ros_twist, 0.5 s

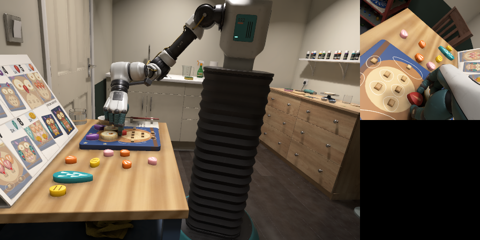R 436 -396 34, 0 0 -100, 95 32 0, 13, tips 15 28 124, 15 67 125, 7 45 63, -10 42 56, -22 42 51. Base. Camera 1106 -68 305, -94 -17 -28, -20 98 9

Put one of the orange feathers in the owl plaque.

twist: {linear: {x: 0.017, y: -0.007, z: 0.044}, angular: {x: -0.01, y: 0.00, z: -0.11}}
gripper: {position: 0.016}
thumb: {thumb_x: 0.000, thumb_y: -0.003, thumb_z: 0.000}
index: {index_x: 0.000, index_y: 0.000, index_z: 0.000}
middle: {middle_x: 0.000, middle_y: -0.002, middle_z: 0.013}
ring: {ring_x: 0.001, ring_y: -0.001, ring_z: 0.009}
little: {little_x: 0.001, little_y: -0.004, little_z: 0.008}
cmd_vel: {linear: {x: 0.000, y: 0.000}, angular: {z: 0.000}}
